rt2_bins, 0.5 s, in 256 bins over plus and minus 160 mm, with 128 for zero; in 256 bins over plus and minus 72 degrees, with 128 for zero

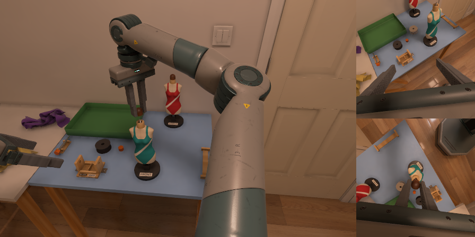R 675 -161 314, 0 0 -100, -57 82 0, 26. L 544 110 283, 47 -40 -79, -64 -77 0, 122. Base. Camera 81 -215 719, 79 -11 -60, -14 -99 -1

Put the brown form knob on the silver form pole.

0 128 128 112 128 128 128 255 128 128 128 128 128 128 13 128 128 128
